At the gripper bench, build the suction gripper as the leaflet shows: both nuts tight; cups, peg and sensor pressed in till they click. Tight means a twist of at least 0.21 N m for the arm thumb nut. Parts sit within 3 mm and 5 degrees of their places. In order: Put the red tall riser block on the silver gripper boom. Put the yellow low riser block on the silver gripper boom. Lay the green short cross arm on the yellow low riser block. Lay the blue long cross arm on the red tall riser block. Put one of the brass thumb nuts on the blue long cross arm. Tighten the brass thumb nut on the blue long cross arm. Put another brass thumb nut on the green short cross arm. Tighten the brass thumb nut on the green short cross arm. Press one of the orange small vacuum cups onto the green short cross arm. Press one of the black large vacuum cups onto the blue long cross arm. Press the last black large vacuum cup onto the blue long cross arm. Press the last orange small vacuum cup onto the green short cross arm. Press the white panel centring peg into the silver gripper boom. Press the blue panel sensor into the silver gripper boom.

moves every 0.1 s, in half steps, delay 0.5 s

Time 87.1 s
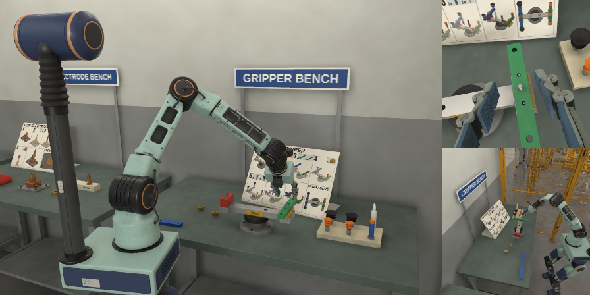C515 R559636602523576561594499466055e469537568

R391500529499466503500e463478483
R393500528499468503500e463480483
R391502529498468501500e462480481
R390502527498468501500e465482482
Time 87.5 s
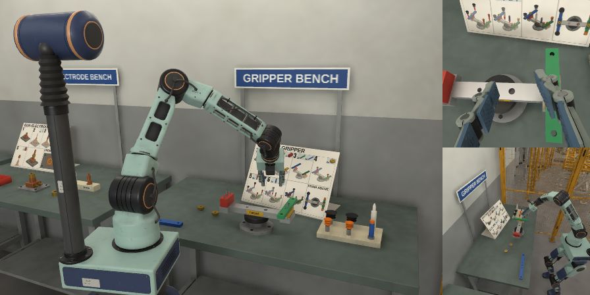C515 R544628606508577563599499488055e462531563

R390500527498466501500e467486483
R391500529500466500500e470488484
R393506528501468502500e474492489
R394514526499468503500e478496498
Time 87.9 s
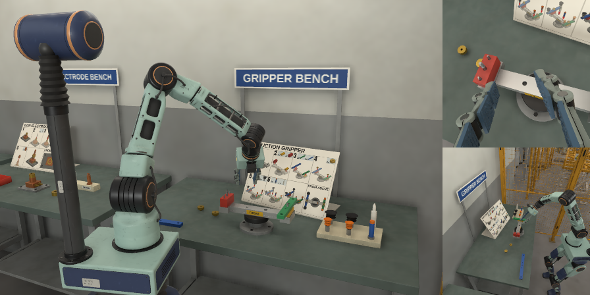C515 R520628613493577563599499513055e453525559

R398522524498468501500e479502506
R400528525500468500500e481508516
R404538524500468500500
R408546522498468501500
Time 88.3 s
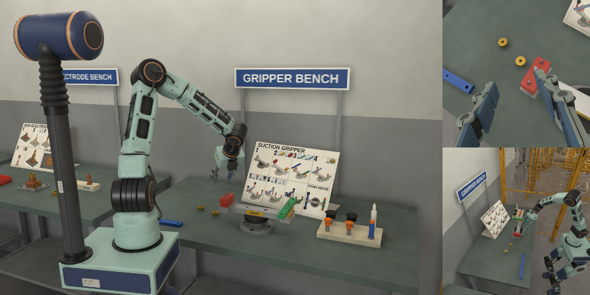C515 R496628619478578559593499537055e445521555

R409552522498468501500
R410558523500468500500
R410560523500468500500
R409562522499468498500e473540550
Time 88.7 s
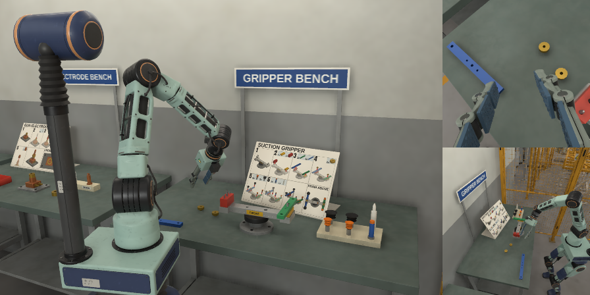C515 R474634625464578551581499558055e440522556

R410560523499468498500e469542547
R414558522500470500500e474542543
R423550518502474499500e476538538
R441540513502480499500
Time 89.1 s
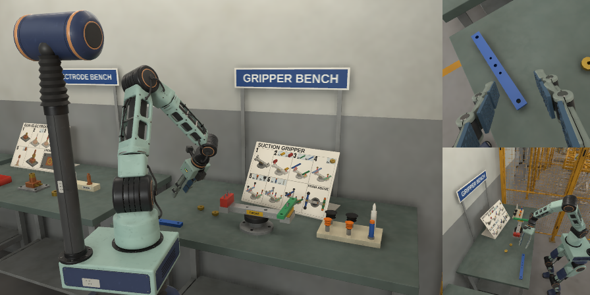C515 R454646630453578540565500576055e437527564

R456528509500486500500
R474518506500492500500
R491506504
R498502501
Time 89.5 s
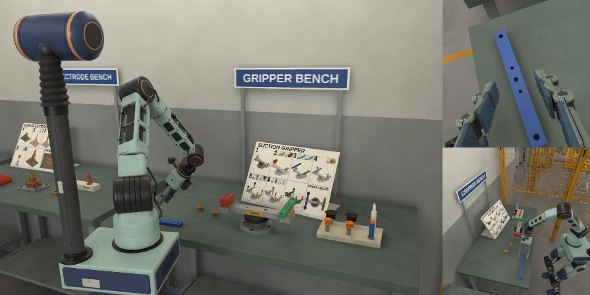C515 R435659635445579527545501589055e431536575

R500500500500500500500
hold
R502502499
R504512500
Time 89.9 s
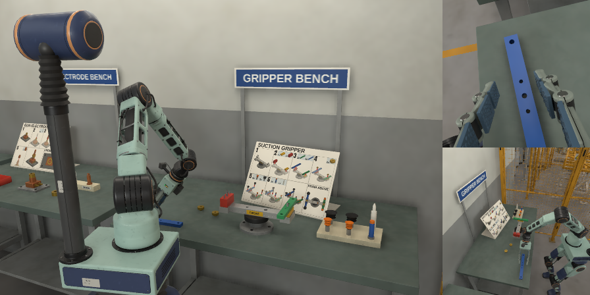C515 R426665637443579522536500593055e428541580

R505526502500500500484
R506540504
R506548504
R503542503
R500530500
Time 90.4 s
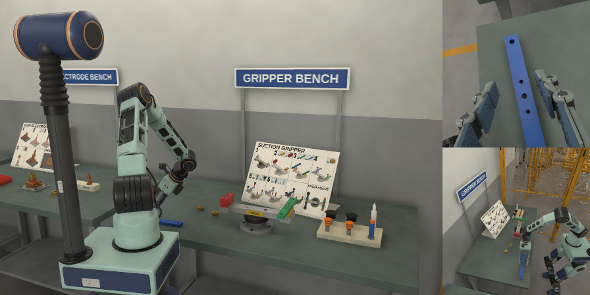C515 R427665637443579522536500593055e427542580

R499514498
R500504500
hold
R500500500500502500479
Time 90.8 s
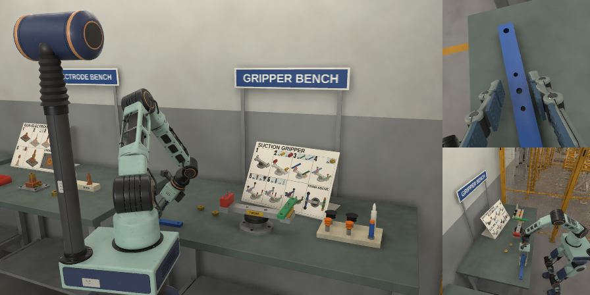C515 R428674638442579522535500593039e429547585

hold
R500500500500500500500
hold
hold
hold
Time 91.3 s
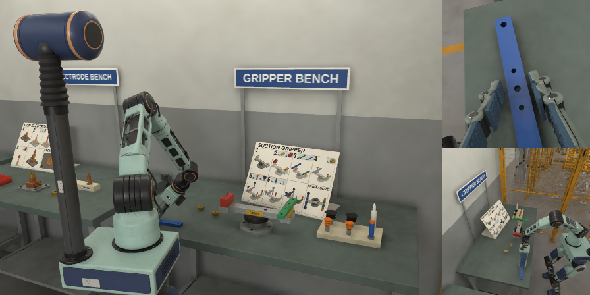C515 R428677638442579522536500593039e430550586

hold
hold
R500486500e491494495
R502472499
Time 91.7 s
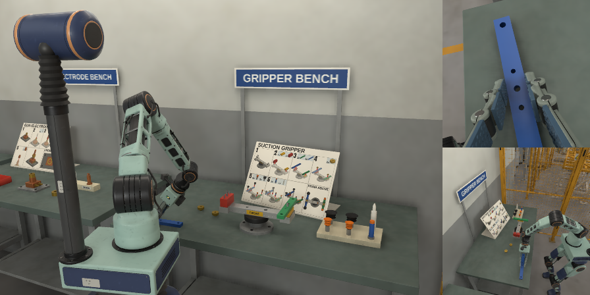C515 R428677638443579522536500593028e430550586

R511454500500508500500
R523444497500516500500
R537442496500524500500
R548446496501532502500
R552448496501536502500
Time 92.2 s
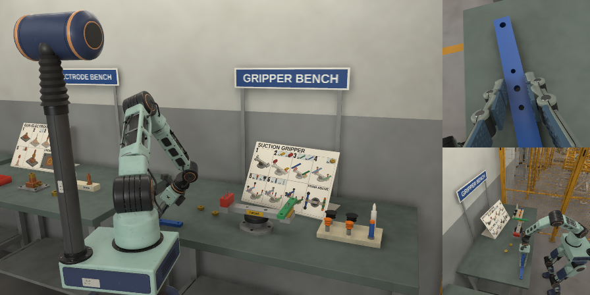C515 R428676638443579522536500593027e429549586

R552450496498536501500e502462458
R554448495498536501500
R552448496500536500500
R554450495500538500500
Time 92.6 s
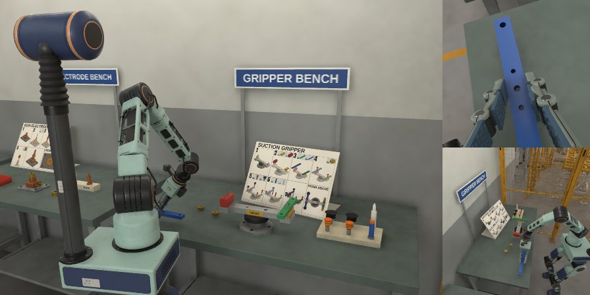C515 R431667637445579527544500590027e429540579

R554450495500538500500
R554450495501536502500
R554452495501536502500
R556460495498536501500e498476458
